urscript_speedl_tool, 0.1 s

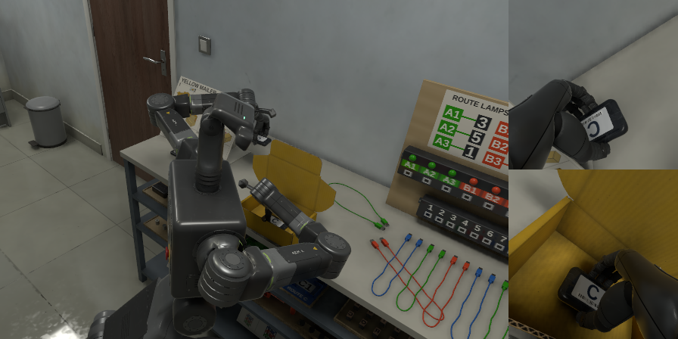R 136 938 1117, 1 100 1, 61 -1 79, 54, tips 15 9 124, 21 78 125, 4 78 126, -12 76 122, -28 74 109. L 77 783 1449, 1 100 1, -50 1 -86, 52, tips 14 -8 124, 21 -75 125, 5 -76 125, -13 -77 122, -27 -72 109. Base. Camera 1805, 4 54 84, 100 -7 0

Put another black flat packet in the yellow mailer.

speedl(in_tool([0.000, 0.000, 0.000, 0.00, 0.00, 0.00]), a=5) # right
rq_move(99) # right
set_thumb([-0.001, -0.013, 0.000]) # right
set_index([0.000, 0.014, 0.001]) # right
set_middle([0.000, 0.012, 0.000]) # right
set_ring([0.000, 0.011, 0.000]) # right
set_little([0.000, 0.011, 0.000]) # right
speedl(in_tool([0.000, 0.000, 0.000, 0.00, 0.00, 0.00]), a=5) # left
rq_move(155) # left
set_thumb([0.000, 0.000, 0.000]) # left
set_index([0.000, 0.000, 0.000]) # left
set_middle([0.000, 0.000, 0.000]) # left
set_ring([0.000, 0.000, 0.000]) # left
set_little([0.000, 0.000, 0.000]) # left
set_base([0.000, 0.000, 0.00])
